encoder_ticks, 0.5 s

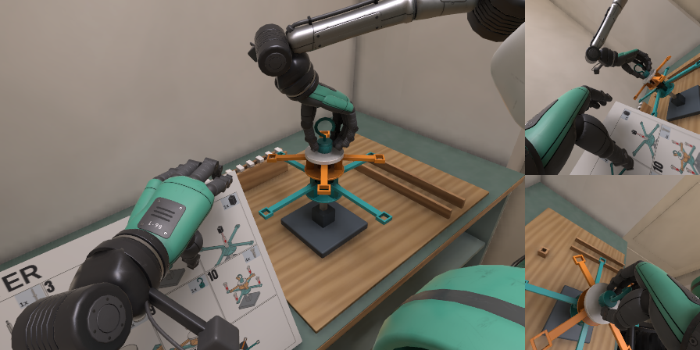R joints 137 0 -121 72 121 -112 155, 492 -41 232, 0 1 -100, -17 -99 -1, 27, tips 15 26 124, 21 69 126, 4 66 125, -12 61 122, -28 63 109. L joints 1 45 42 135 105 -68 -38, 406 250 266, 54 -39 -74, -34 70 -62, 96, tips 15 12 123, 21 -106 124, 4 -106 125, -13 -107 122, -28 -104 102. Torso joints 211. Base. Camera 75 360 565, 70 -43 -57, -57 -82 -9
3611,2050,670,2873,3428,775,3807,27,15,26,124,21,69,126,4,66,125,-12,61,122,-28,63,109,2054,2563,2524,3589,3245,1279,1611,96,15,12,123,21,-106,124,4,-106,125,-13,-107,122,-28,-104,102,211,0,0,2048

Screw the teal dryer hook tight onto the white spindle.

3684,2266,740,3244,3114,1075,3291,38,15,21,124,21,74,126,4,73,125,-12,73,122,-28,76,110,2055,2564,2524,3589,3245,1279,1612,96,15,12,123,21,-106,124,4,-106,125,-13,-107,122,-28,-104,102,210,0,0,2048
